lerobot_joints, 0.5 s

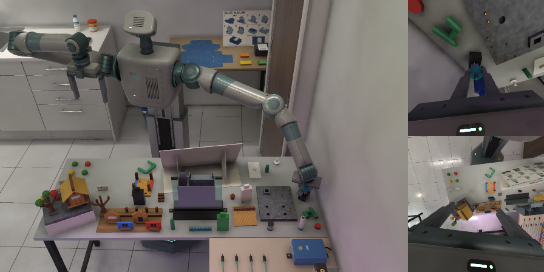R joints 129 34 -88 114 -50 97 -96, 425 -120 584, 0 0 -100, 0 100 0, 128. L joints 54 80 -93 51 -88 80 -36, 248 869 82, -49 7 -87, -13 -99 0, 37. Torso joints 809. Base. Camera 1633 743 1491, -74 -22 -63, -26 96 -2
{"right_j1.pos": 128.9, "right_j2.pos": 33.7, "right_j3.pos": -87.8, "right_j4.pos": 114.3, "right_j5.pos": -50.5, "right_j6.pos": 97.2, "right_j7.pos": -96.1, "right_grip.pos": 100, "left_j1.pos": 54.5, "left_j2.pos": 80.3, "left_j3.pos": -93.2, "left_j4.pos": 50.9, "left_j5.pos": -88.3, "left_j6.pos": 80.2, "left_j7.pos": -35.7, "left_grip.pos": 29, "t1.pos": 808.8, "forward.pos": 0.0, "left.pos": 0.0, "turn_left.pos": 0.0}

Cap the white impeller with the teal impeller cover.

{"right_j1.pos": 128.9, "right_j2.pos": 33.7, "right_j3.pos": -87.8, "right_j4.pos": 114.3, "right_j5.pos": -50.5, "right_j6.pos": 97.2, "right_j7.pos": -96.1, "right_grip.pos": 100, "left_j1.pos": 53.8, "left_j2.pos": 79.7, "left_j3.pos": -93.3, "left_j4.pos": 49.7, "left_j5.pos": -87.7, "left_j6.pos": 79.5, "left_j7.pos": -36.3, "left_grip.pos": 0, "t1.pos": 808.8, "forward.pos": 0.0, "left.pos": 0.2, "turn_left.pos": 0.0}
